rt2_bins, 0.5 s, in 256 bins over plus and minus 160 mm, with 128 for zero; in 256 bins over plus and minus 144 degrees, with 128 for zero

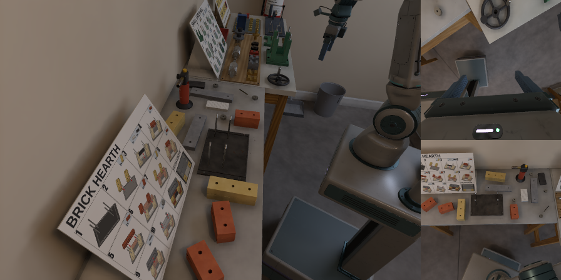R 374 -311 223, 0 0 -100, 0 -100 0, 110. Base. Camera 222 881 683, 37 -64 -68, -84 -54 6

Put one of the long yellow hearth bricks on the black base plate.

0 129 129 128 128 128 128 0 205 137 141
